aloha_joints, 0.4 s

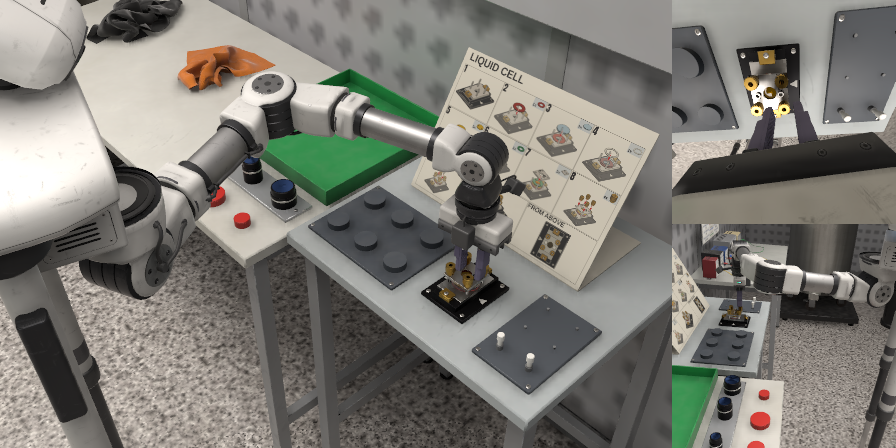R joints -39 98 92 96 82 88 99, 766 -82 86, 0 1 -100, 41 -91 -1, 27. Torso joints 591. Base. Camera 188 -878 1006, 30 70 -64, 91 -42 -4
[-0.682, 1.709, 1.598, 1.673, 1.438, 1.536, 1.736, 0.25, 0.591, 0.000, 0.000, 0.000]

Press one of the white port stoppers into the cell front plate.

[-0.685, 1.694, 1.626, 1.691, 1.457, 1.509, 1.606, 0.08, 0.591, 0.000, 0.000, 0.000]
